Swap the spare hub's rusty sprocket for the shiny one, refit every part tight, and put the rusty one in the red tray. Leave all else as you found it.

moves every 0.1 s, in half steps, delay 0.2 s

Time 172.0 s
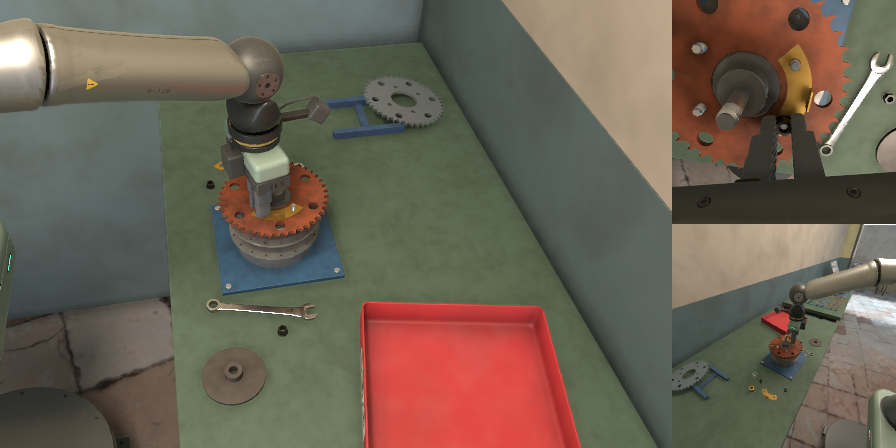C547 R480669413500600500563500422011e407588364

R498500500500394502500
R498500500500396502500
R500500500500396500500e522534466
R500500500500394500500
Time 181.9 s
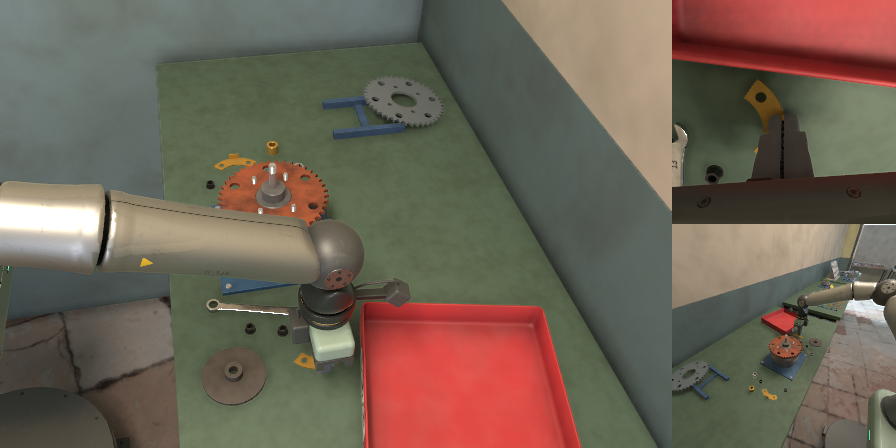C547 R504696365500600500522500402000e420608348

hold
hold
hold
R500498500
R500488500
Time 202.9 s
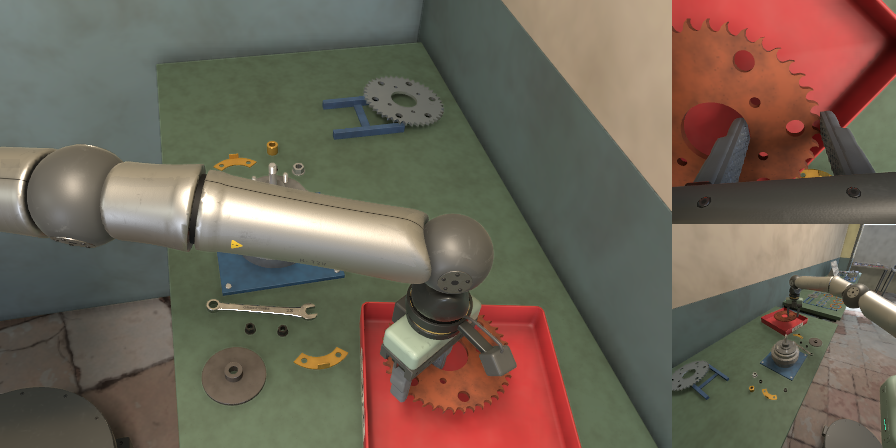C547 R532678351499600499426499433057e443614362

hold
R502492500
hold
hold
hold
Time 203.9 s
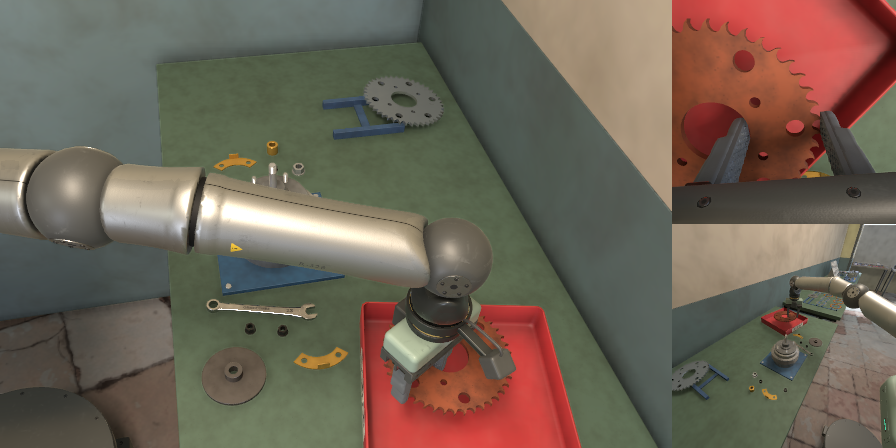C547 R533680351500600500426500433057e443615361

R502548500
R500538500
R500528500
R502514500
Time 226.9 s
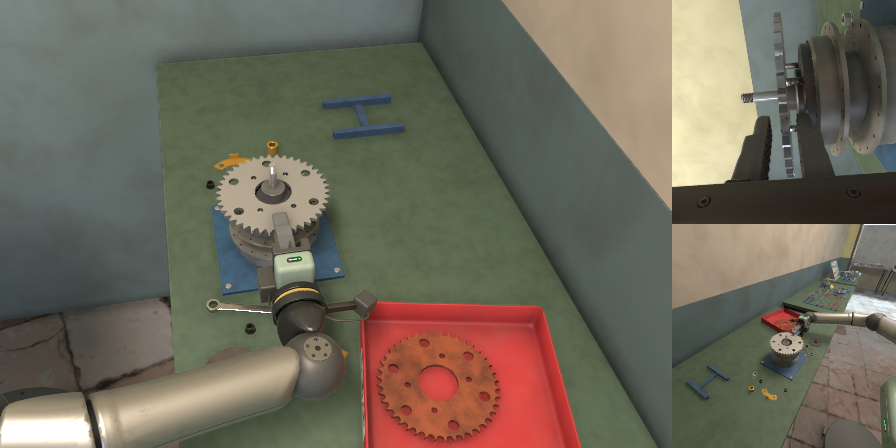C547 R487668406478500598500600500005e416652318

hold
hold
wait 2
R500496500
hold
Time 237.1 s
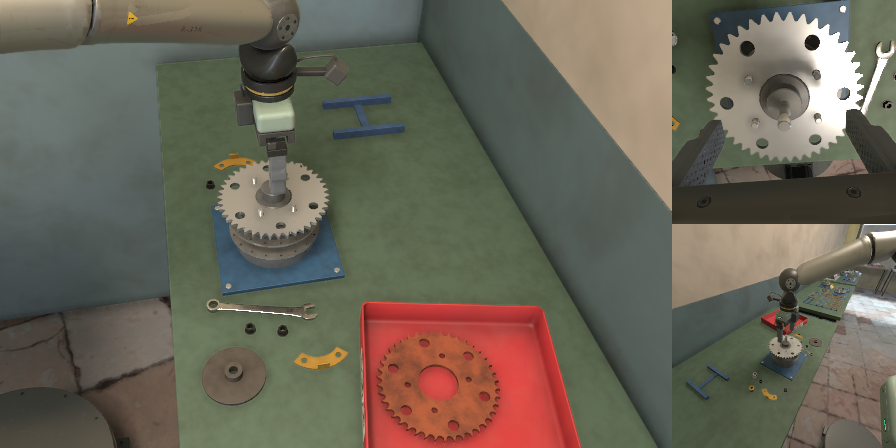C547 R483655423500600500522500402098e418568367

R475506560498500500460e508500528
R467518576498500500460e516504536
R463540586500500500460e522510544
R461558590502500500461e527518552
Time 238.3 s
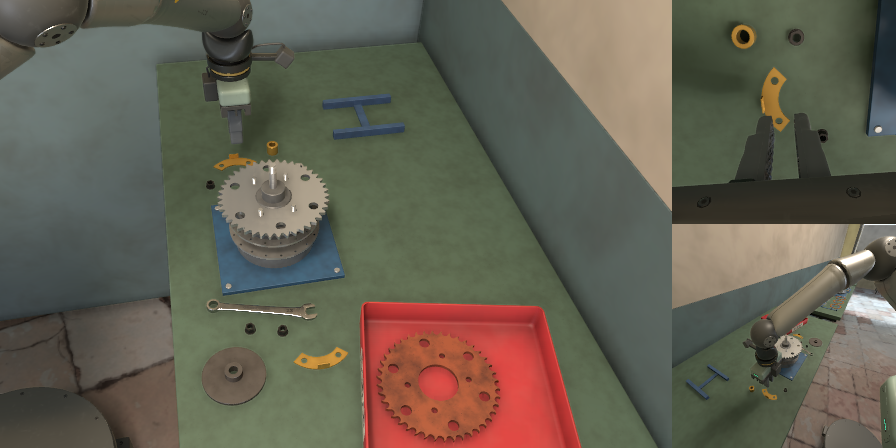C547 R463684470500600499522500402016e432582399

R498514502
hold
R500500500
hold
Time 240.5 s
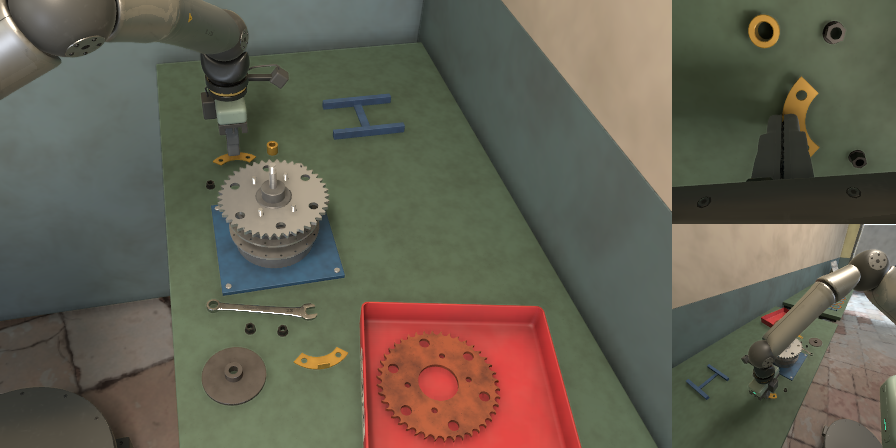C547 R462690473500600500522500402000e433584401

R520414460
R533418434
R541424418
R547444406e479478432
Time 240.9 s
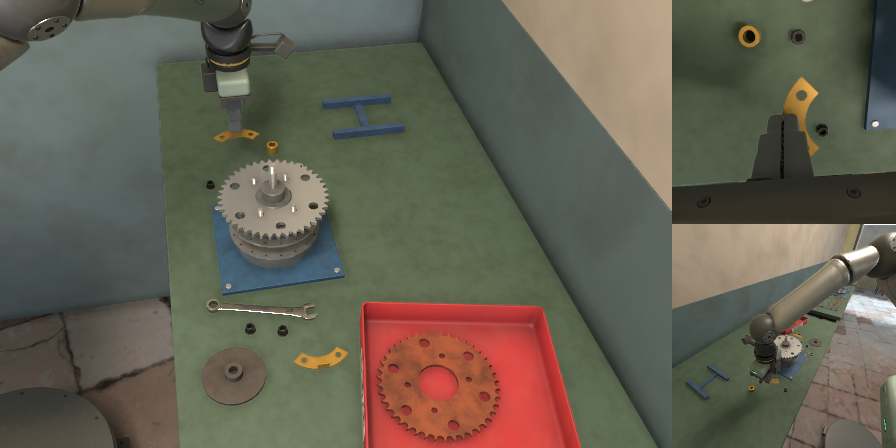C547 R466671464500600500522500402000e427575391

R549466403e487492434
R547486412
R539496426
R527502446
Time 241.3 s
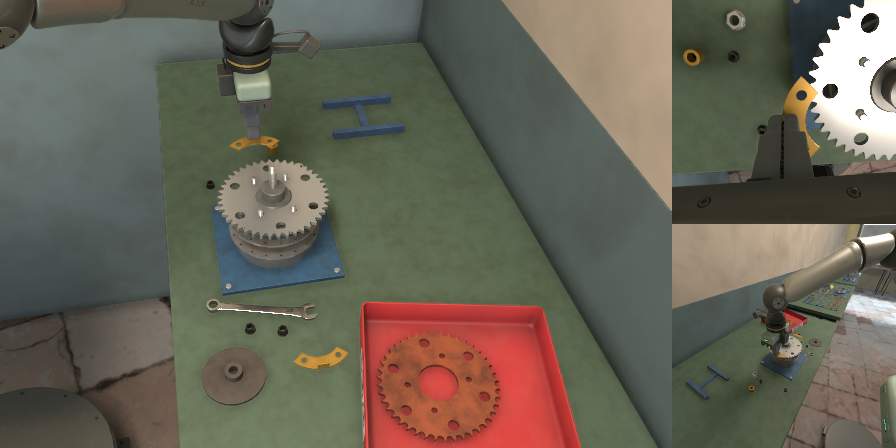C547 R477663444500600500522500402000e424572378

R516504466
R508504486
hold
hold
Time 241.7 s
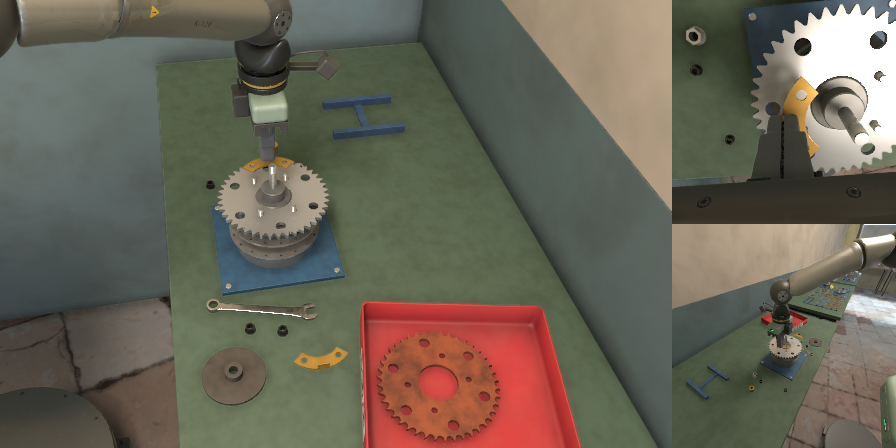C547 R481663435500600500522500402000e423572374

hold
R500506500
R500512500500498500500
R498524500
R498532500e514516496
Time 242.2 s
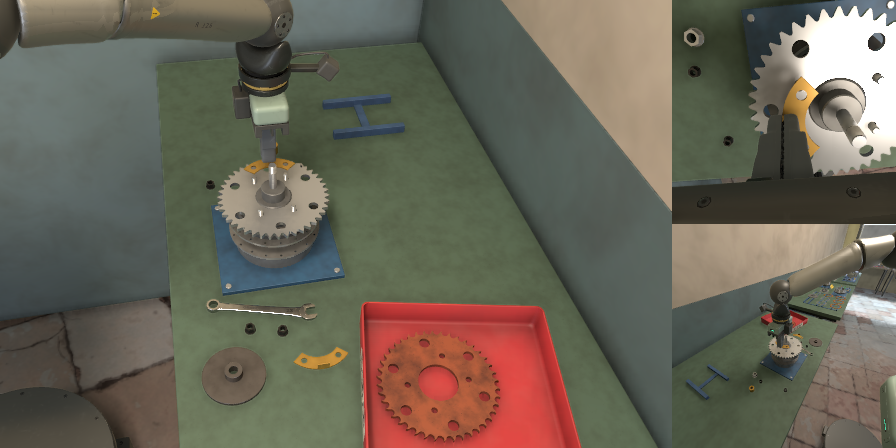C547 R481664435500600500522500402000e424573374

R500528500
R500518500
R500508502
hold
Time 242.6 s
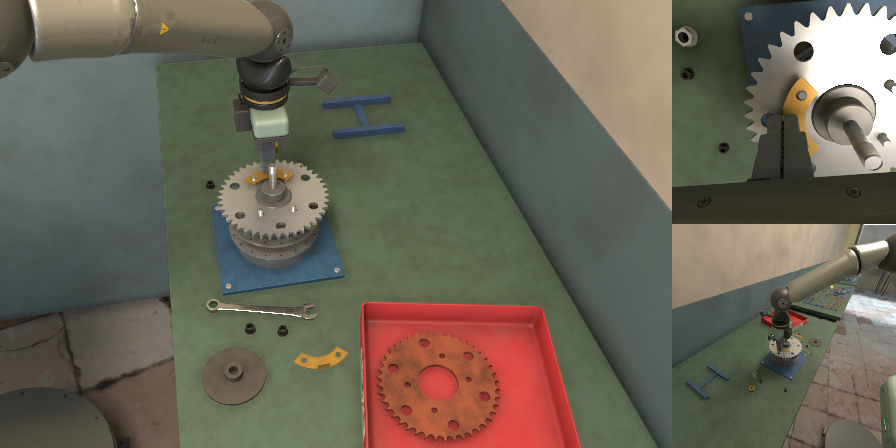C547 R481670435500600500523500403000e426575373

hold
hold
R500502500500500500516
hold
hold
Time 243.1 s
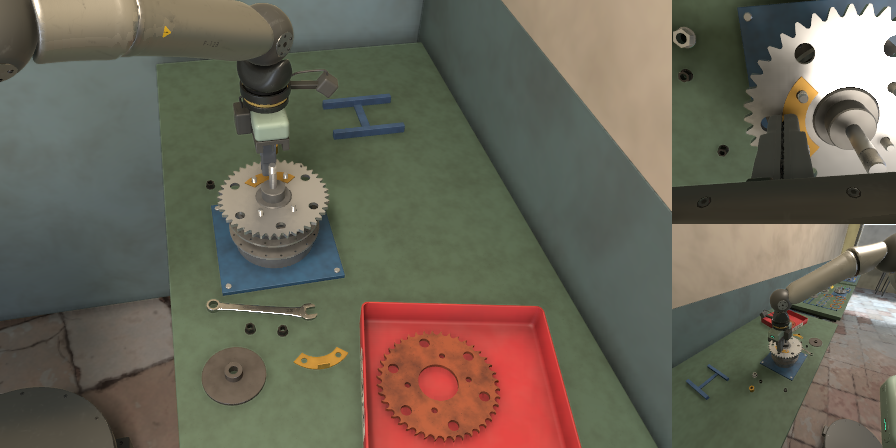C547 R481670435500600500523500403000e426575374

hold
R500492500
R500482500
R498472500500496500500
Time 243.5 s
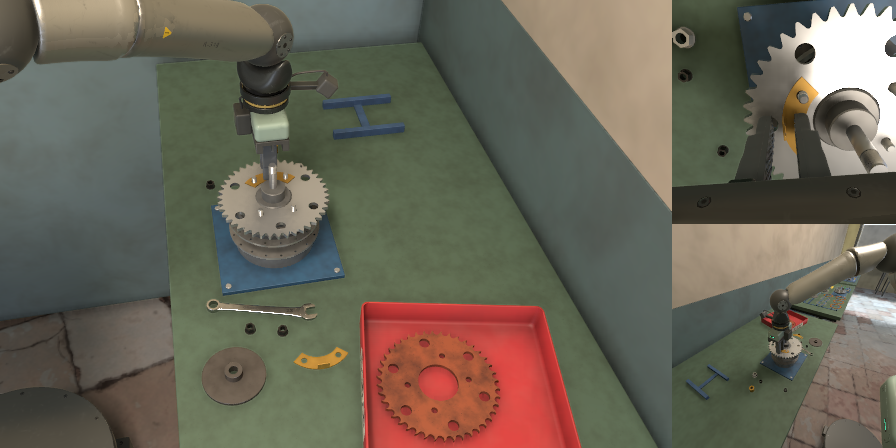C547 R481670435500600500523500403017e426575374

R494466504500492500500
R484472512500478500500
R468486522500458500500
R452498532500436500506e498500492
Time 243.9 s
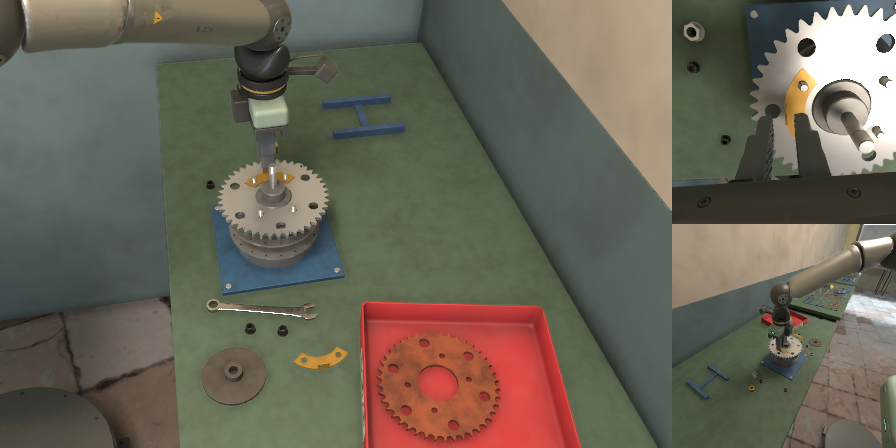C547 R479664437500600500531500405017e423572373

R436502543500418500500e504506492
R428512549500406500500e510512496
R427530551500404500500e518520504
R434552547500414502500e528530510
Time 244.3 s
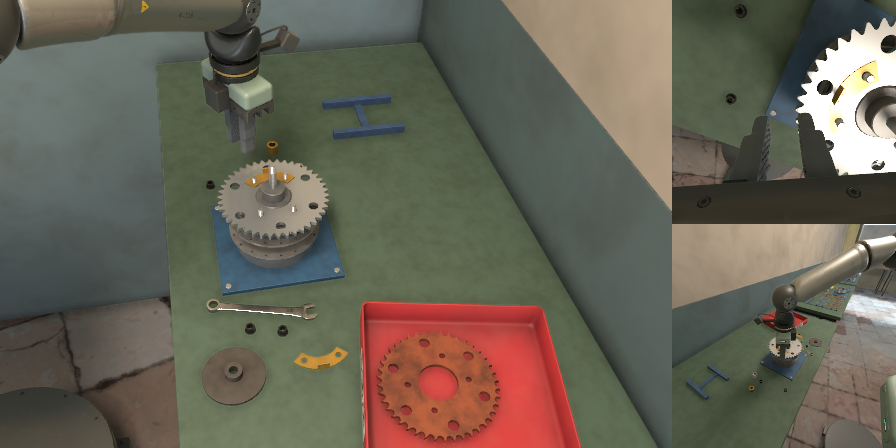C547 R466664445500600500579500438023e424573372

R448570537500430502500e534540516
R466580524500452500500e534542516
R480580512500476500500e530540516
R492566506502490500500
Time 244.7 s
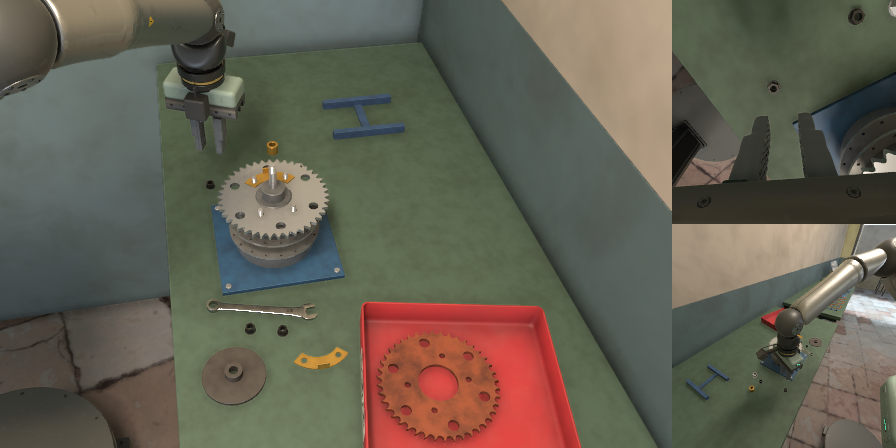C547 R455679453500600499599500487023e431581376

R498546502
R498524500
R500508500
hold
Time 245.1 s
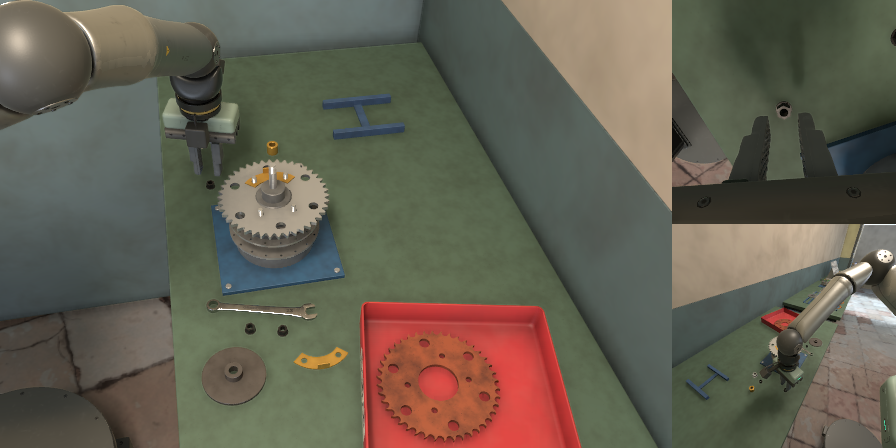C547 R454689454500600500600500492023e434586378

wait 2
R500506498
R500512498
R500522500
R500528500
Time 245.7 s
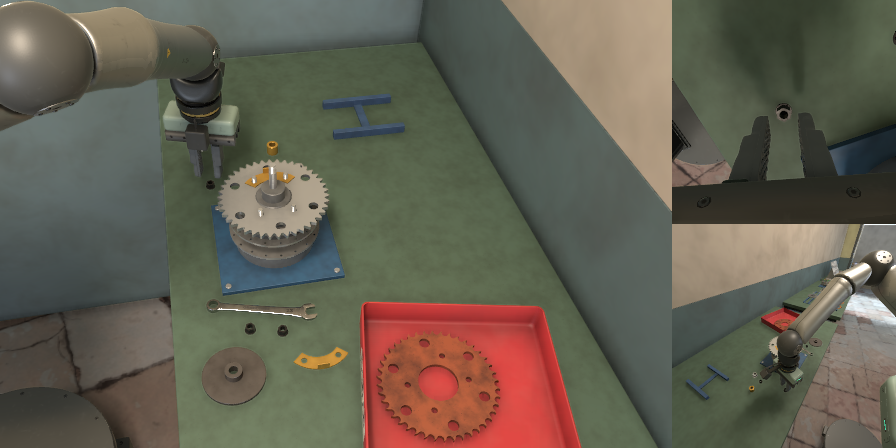C547 R454690454500600500600500492023e435587378

R500524502
R500516500
R500508500
R500502500500498500478
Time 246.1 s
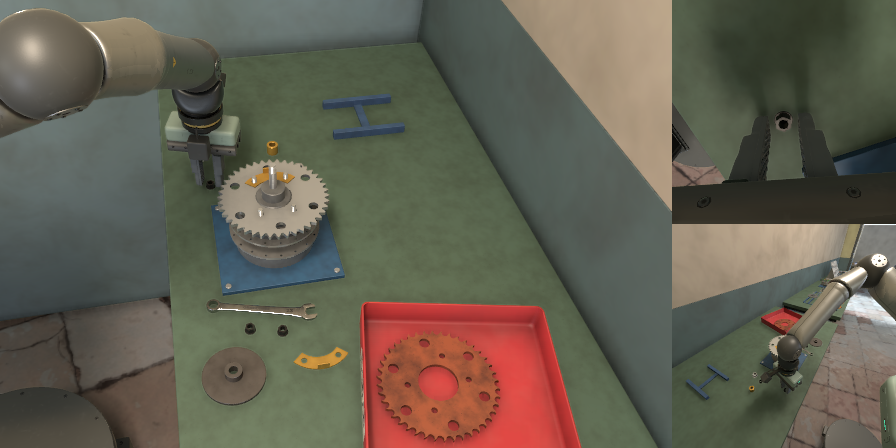C547 R454695454500600500600500492023e436589379

hold
hold
hold
R500498500
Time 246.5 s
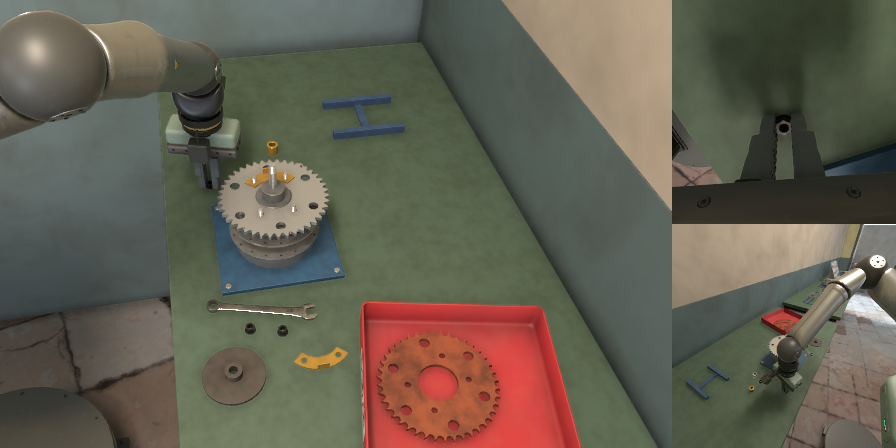C547 R454696454500600500600500492011e436589379

R500490500
R500478500e496492492
R500456500e490484488
R502438498e482472486
R504428494500494500500e476468482
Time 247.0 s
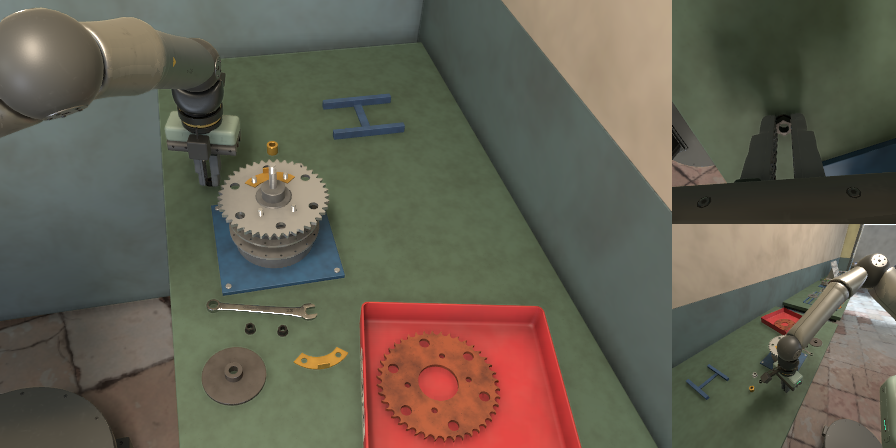C547 R454693454500600500600500492011e435587378

R510424490500482500500e476472476
R522422478500464500500e480484464
R532424466500446500500e486494454
R542436454500428502500e493510448
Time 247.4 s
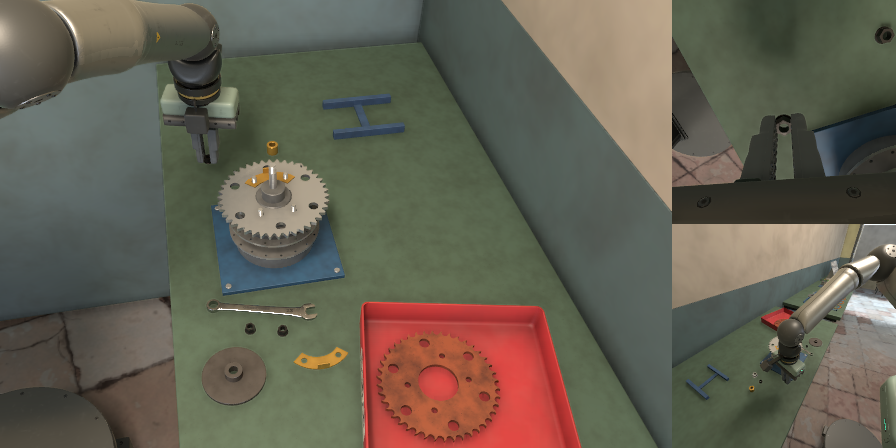C547 R455676452500600500600500502011e430581372

R549450447500414500500e499524446
R555472443500408500500e505536448
R553488441498410500500e510542454
R547498450500418500500e510538462
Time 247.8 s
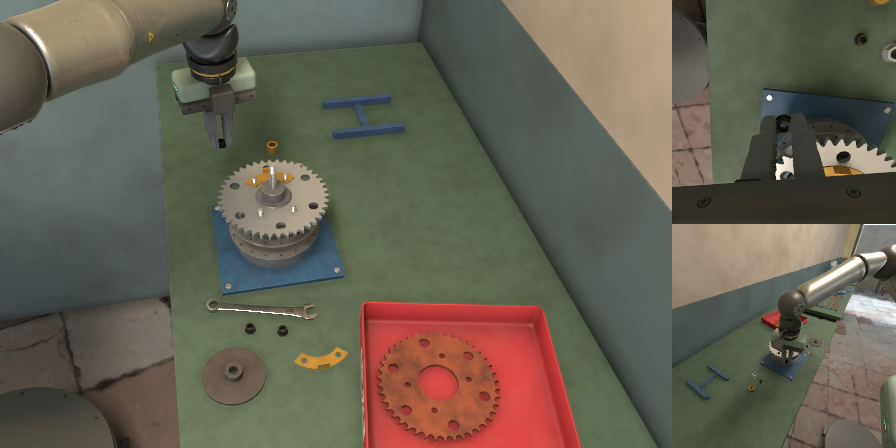C547 R465663442500600501583500556011e429585360

R538502460500432498500e506530470
R526504472500454498500e504524480
R516504482500472500500
R508502492500486500500
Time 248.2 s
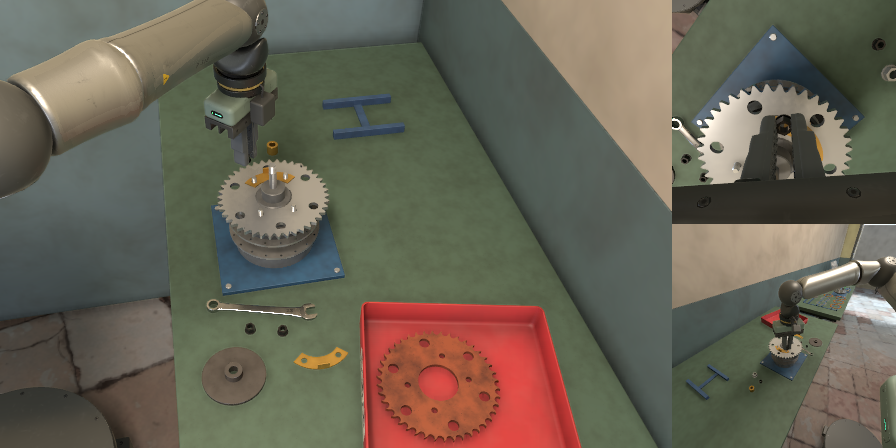C547 R474663432500600500540500592011e431593353

hold
hold
R500506500
R500512500
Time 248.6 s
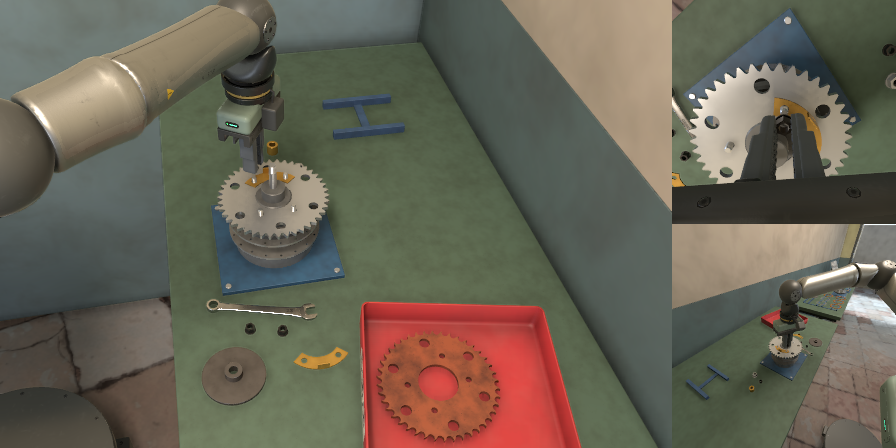C547 R476663430500600500532500595011e431594352

R500520500
R500526500
R500524500
R500516500500502500500
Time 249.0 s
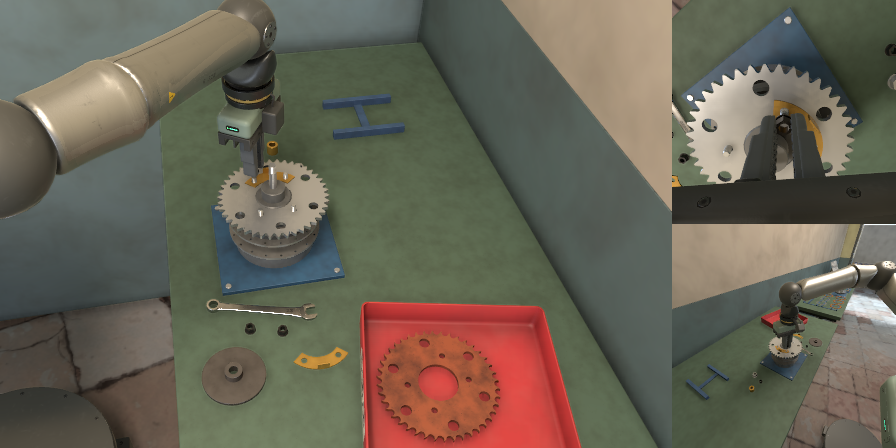C547 R476666430500600500532500595011e432595352

R500508500500518500500
R500502500500540500500e498490504
R500502500500572500500
R500502500498596500500e490472514
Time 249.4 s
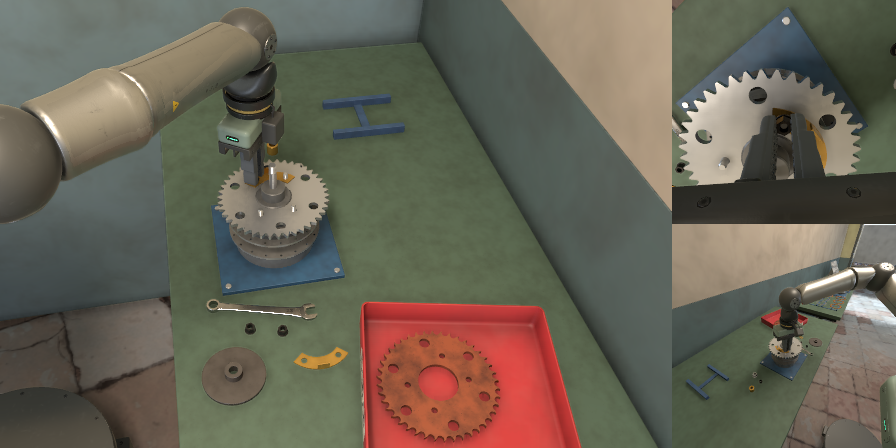C547 R476669430500600500541500591011e432595353

R500502500498608500500
R500502500500610500500e488466518
R500502500500608500500
R500502500500608500500e486466524
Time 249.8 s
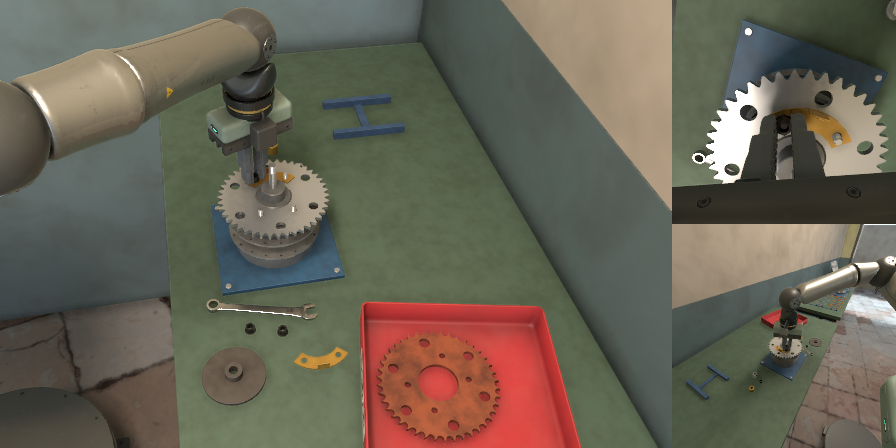C547 R476669430500600500591500541011e429587356

R500502500500610500500
R500502500500610500500e486466528
R500502500500610500500
R500502500500610500500e486468530
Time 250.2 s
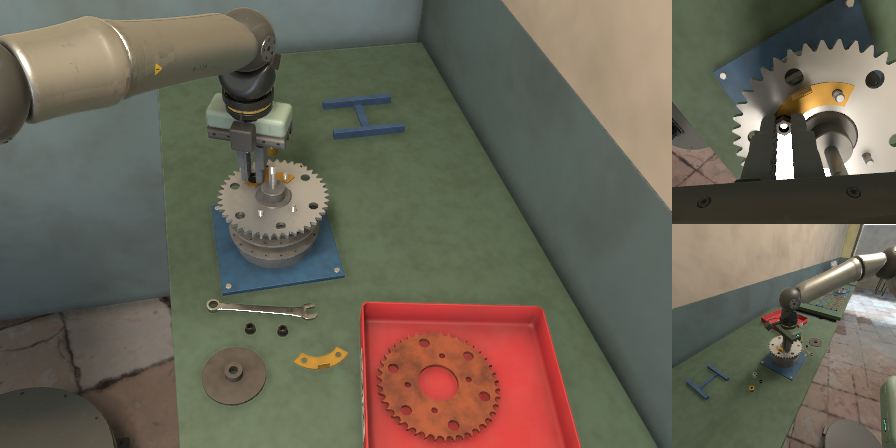C547 R476669430500600500592500461011e426579361

R500502500500608502500
R502502500500608502500
R502502500498610500500e484474534
R502502500498610500500
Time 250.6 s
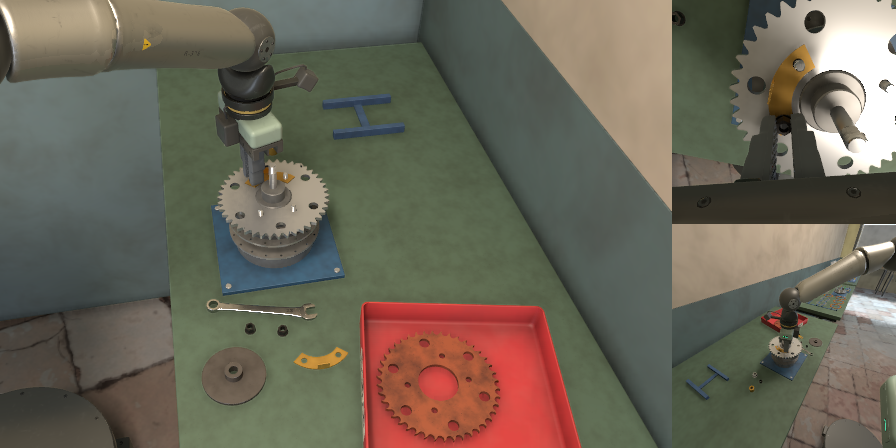C547 R476669430500600500534500406011e422572368

R500502500500610500500
R500502500500610500500e484476534
R500502500500608500500
R500502500500608500500
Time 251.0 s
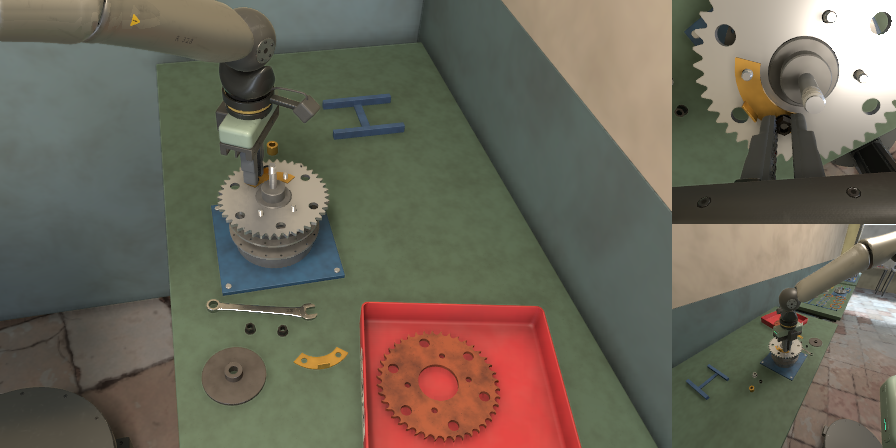C547 R476669430500600500452500412011e418567376

R500502500500610500500e486484532
R500502500500610500500
R500502500500608500500
R500502500498608500500e488490532
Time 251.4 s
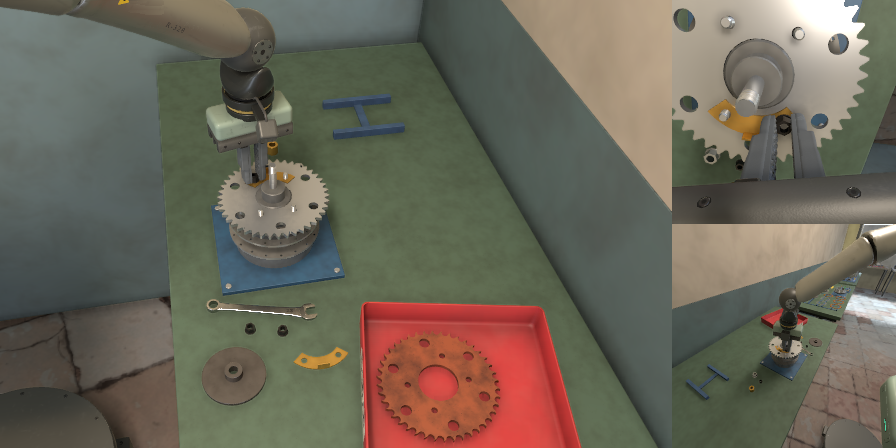C547 R476669430500600500403500476011e415563383

R500502500500610500500
R500502500500606500500e484488546
R500502500500582500500e483488554
R500502500500554500500e484490546
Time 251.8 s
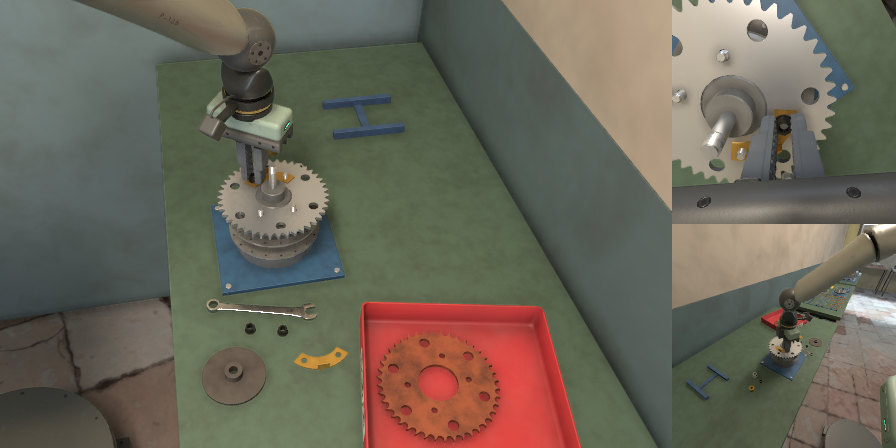C547 R476669430500600500416500555011e412560391

R500502500500526500500
R500502500500508500500
hold
hold
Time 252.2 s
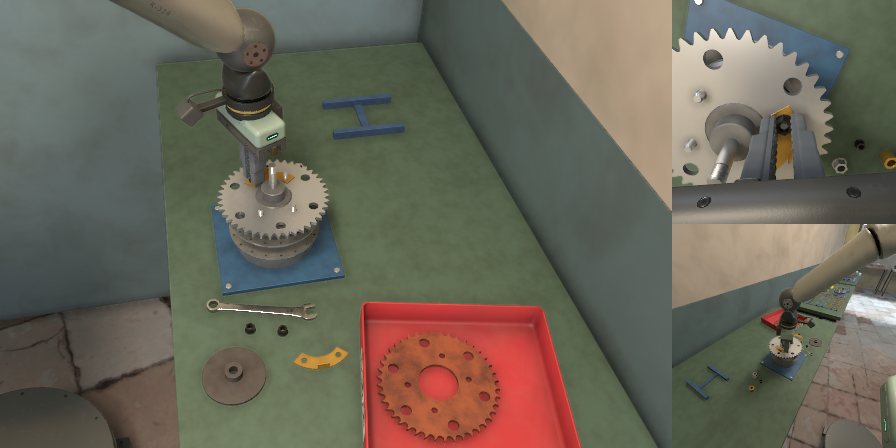C547 R476669430500600500441500580011e409558397

R500502500500498500510
R500502500500498502506
hold
hold
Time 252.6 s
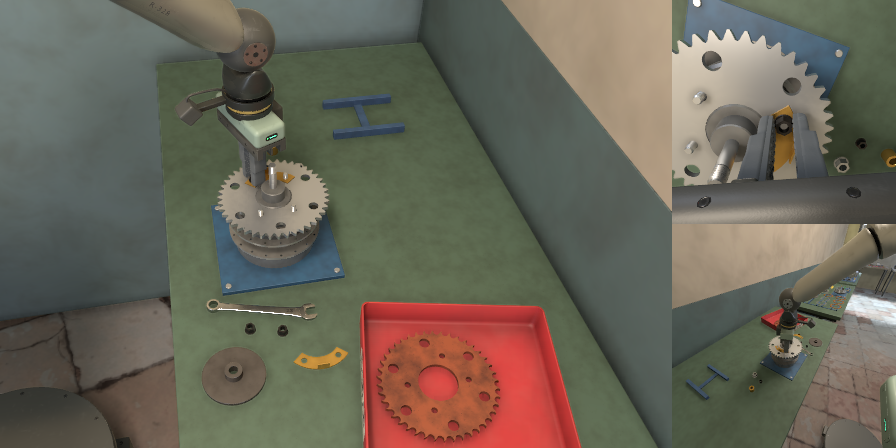C547 R476670430500600500441500581021e410559397

R500494500500490498500e494496506
R500486500500476498500
R498486500500450500500e494496498
R500494498500418500500e502502488
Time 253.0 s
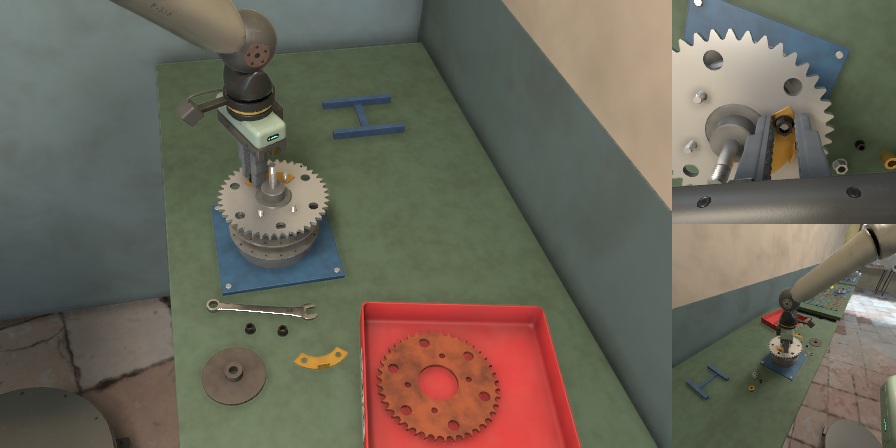C547 R476669430500600500436500577017e409558398

R500500500500398500500
R500500500500392500500
R500500500500392500500
R500500500500392500500e514508468
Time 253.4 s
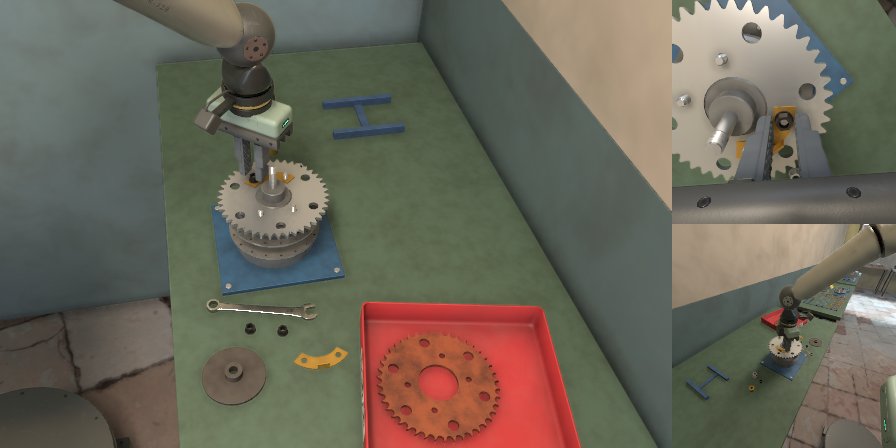C547 R476667430500600500403500524017e410558394

R500500500500390500500
R500500500500392500500
R500500502500392500500e516512468
R500500500500392500500
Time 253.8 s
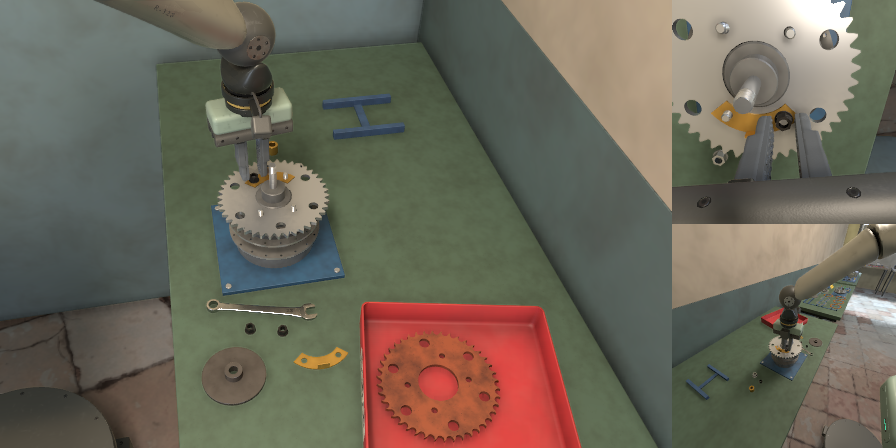C547 R476667430500600500417500445017e412560387

R502500498500392500500
R500500500500392500500e516518466
R500502500500392500500
R500500500500392500500
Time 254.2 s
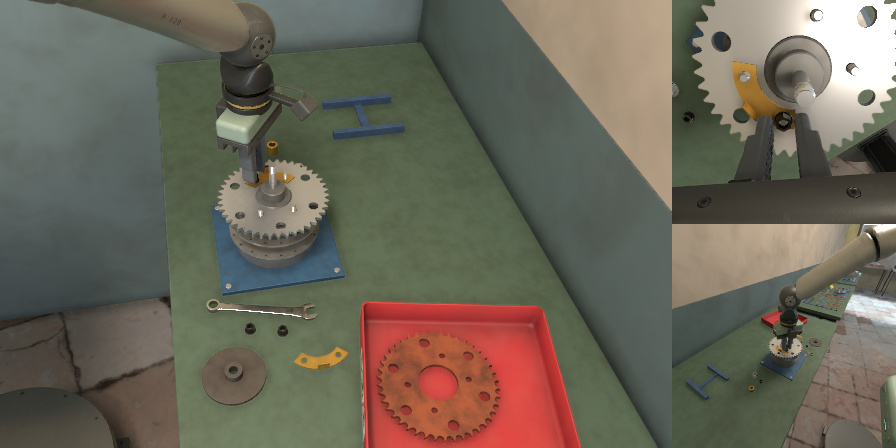C547 R476667430500600500484500401017e415563380

R498500502500392500500e518524464
R500500500500392500500
R500502498500392500500
R500500502500392500500e520528466
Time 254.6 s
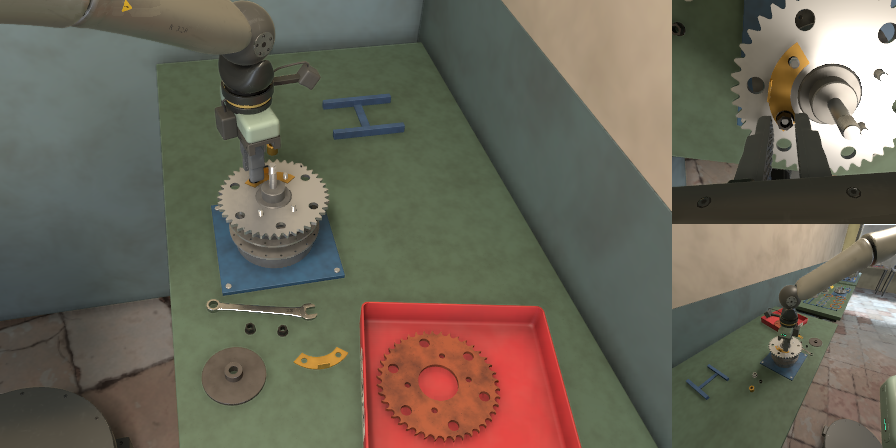C547 R476667430500600500561500421017e419568372

R500500500500392500500
R500500498500392500500
R500502500500390500500e520534470
R500502500500392500500
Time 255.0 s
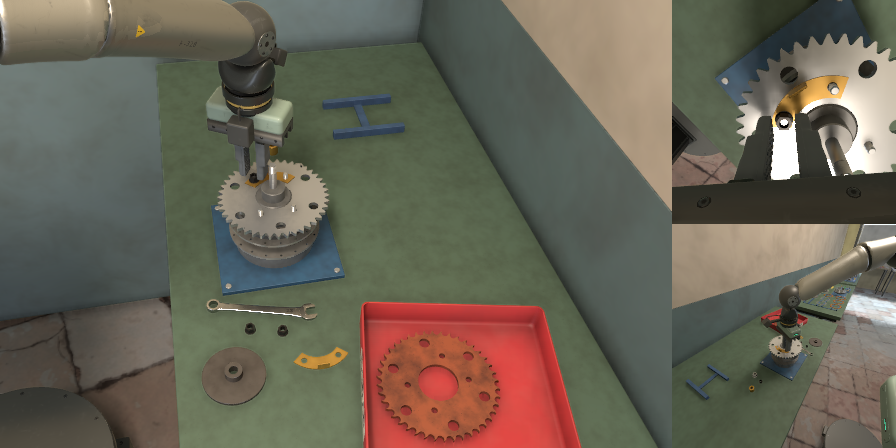C547 R476667430500600500600500491017e423574365

R500500500500392500500e518538472
R498500502500390500500
R502506500500408500500
R502512500500436500500e514526486
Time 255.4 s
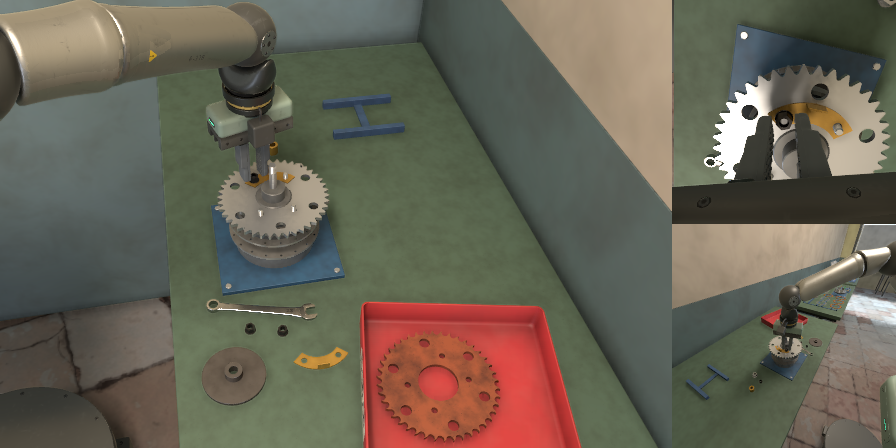C547 R476667430500600500574500568017e427582359

R500514500500464500500e510520490
R498508500500486500500e504508496
Re500502498
R500500500
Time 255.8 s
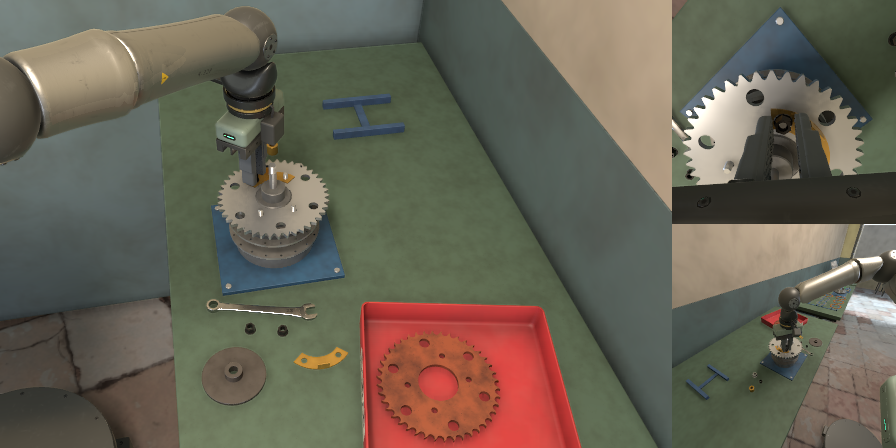C547 R476669430500600500540500592017e429586357

R502500500500502500483
R500500500
hold
hold
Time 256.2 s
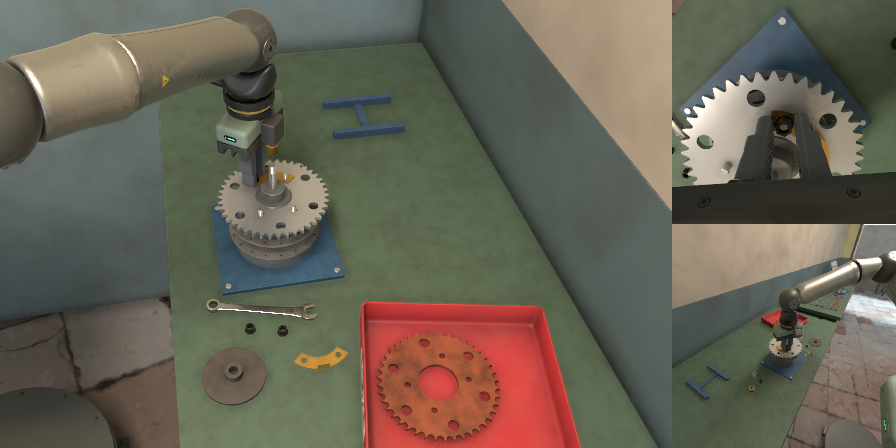C547 R476669430500600500540500592012e429586357

R500500500500510500500
R500500500500526500500
R500500500500552500500
R500500500500584500500e488472518
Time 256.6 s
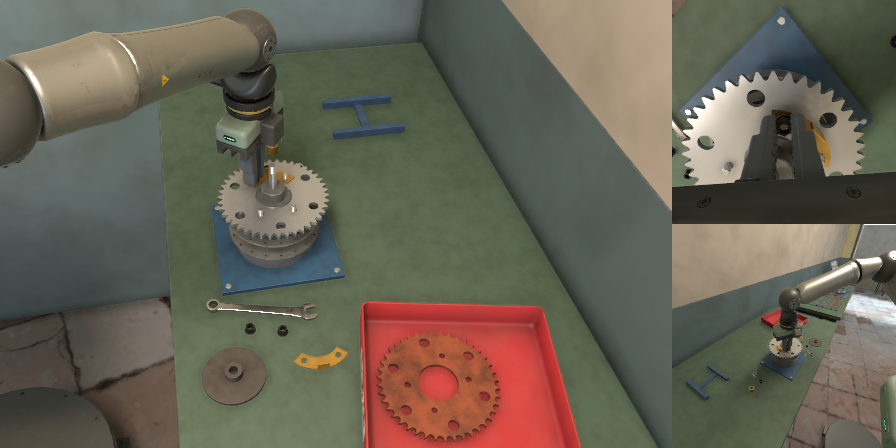C547 R476669430500600500545500589011e428585358

R500500500500602500500
R500500500500606500500e484466526
R500500500500608500500
R500500500500608500500e484470528
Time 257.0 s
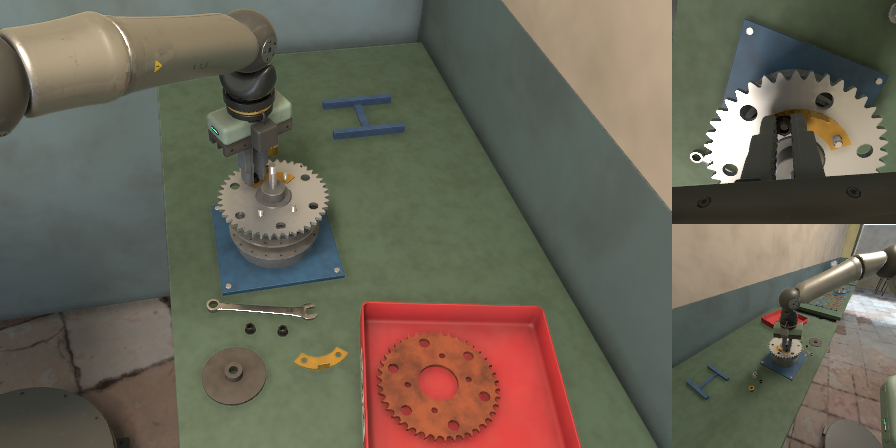C547 R476669430500600500590500544011e425578362

R500500500498608500500
R500500500498608500500
R500500500500608500500e484474532
R500500500500606500500
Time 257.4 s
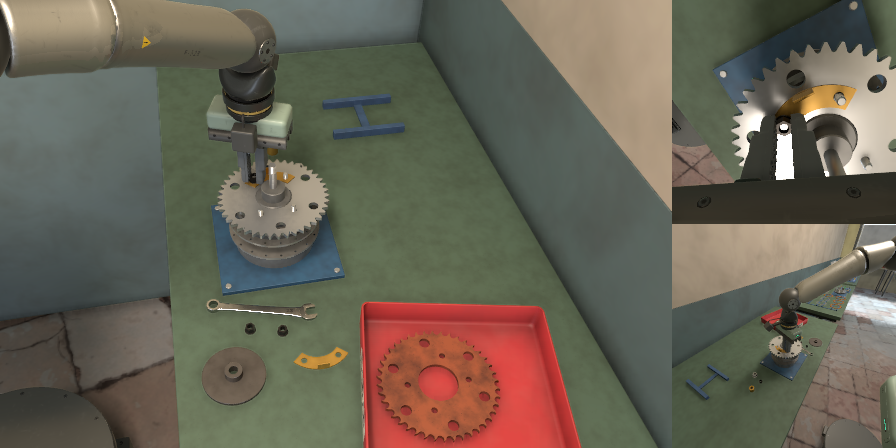C547 R476670430500600500594500465011e421571369

R500500500498606500500
R500500500500608500500e486478534
R500500500500608500500
R500500500500608500500
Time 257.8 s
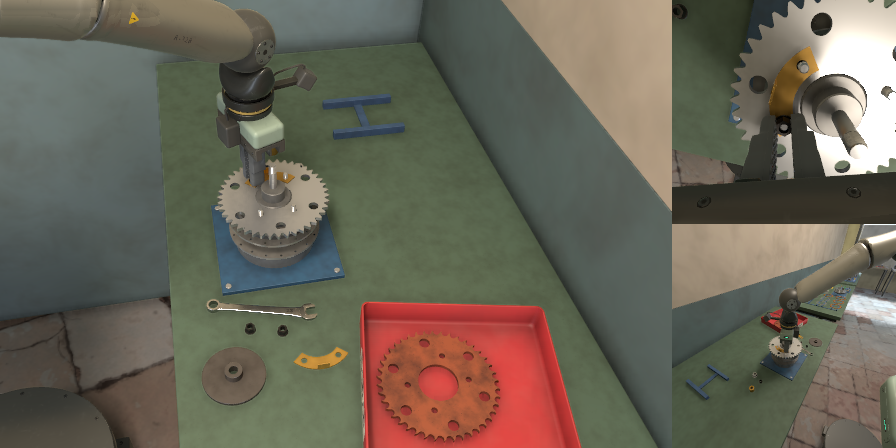C547 R476670430500600500539500408011e418566377

R500500500500608500500e486486532
R500500500500608500500
R500500500500606500500
R500500500500606500500
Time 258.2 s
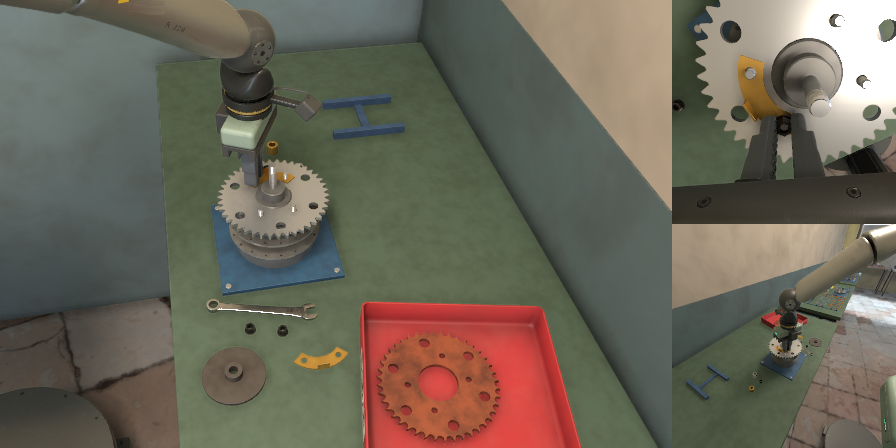C547 R476670430500600500459500409011e415562384

R500500500500608500500e490490528
R500500500500608500500
R500498500500608500500
R500498500500608500500
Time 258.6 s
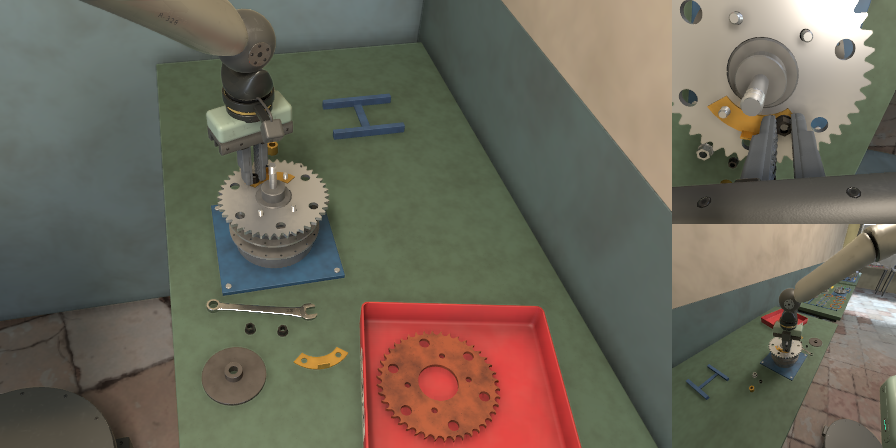C547 R476670430500600500405500468011e412560391

R500498500500606500500e490496526
R500498500498606500500
R500498500500594500500
R500498500500568500500
